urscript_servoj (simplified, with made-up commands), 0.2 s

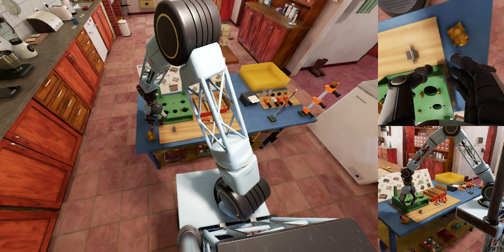R joints -27 35 7 107 -7 38 -39, 601 341 127, 1 0 -100, 22 98 0, 39, tips 0 -32 175, 30 30 178, 0 30 178, -30 30 177. Torso joints 560. Base. Camera 11 193 860, 57 -8 -82, -14 -99 0
servoj([-0.4711, 0.6183, 0.1203, 1.8710, -0.1211, 0.6554, -0.6836])
rq_move(190)
set_thumb([0.000, -0.032, 0.175])
set_index([0.030, 0.030, 0.178])
set_middle([0.000, 0.030, 0.178])
set_ring([-0.030, 0.030, 0.177])
set_torso([0.560])
set_base([0.000, 0.000, 0.0000])

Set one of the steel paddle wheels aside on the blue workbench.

servoj([-0.3799, 0.5673, 0.1382, 1.9829, -0.1285, 0.6026, -0.7807])
rq_move(189)
set_base([0.000, 0.000, 0.0002])
